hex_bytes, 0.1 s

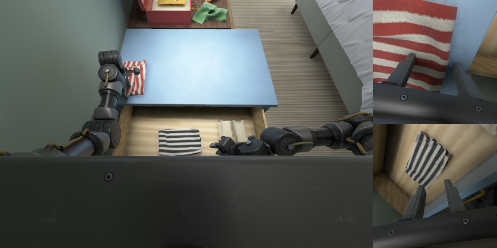R 125 637 166, -41 86 31, 65 51 -57, 33. L -314 669 488, -4 100 0, -3 0 -100, 66. Base. Head 0 66. Camera 1487, 0 91 41, 100 0 0

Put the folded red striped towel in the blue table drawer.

800800800800800800B307FE7FB806800800800710800800800800800
